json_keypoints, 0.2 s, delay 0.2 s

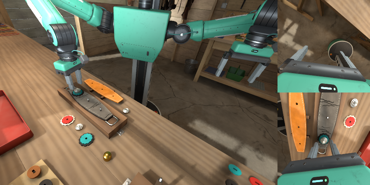R 546 -169 94, 0 0 -100, 100 -7 0, 41. L 414 474 216, 0 0 -100, 0 -100 0, 110. Base. Camera 938 207 430, -78 -16 -60, -27 96 8
{"right": {"points": [546.5, -169.5, 214.1, 515.9, -167.2, 94.2, 576.3, -171.4, 94.0]}, "left": {"points": [414.5, 474.3, 336.3, 414.2, 409.1, 216.4, 414.3, 539.1, 216.2]}, "base": [0.0, 0.0, 0.000]}

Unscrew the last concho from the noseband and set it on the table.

{"right": {"points": [546.2, -170.1, 202.5, 516.1, -164.0, 82.7, 575.4, -176.1, 82.4]}, "left": {"points": [414.4, 474.1, 336.2, 414.3, 409.1, 216.2, 414.3, 539.1, 216.1]}, "base": [0.2, 0.1, 0.000]}
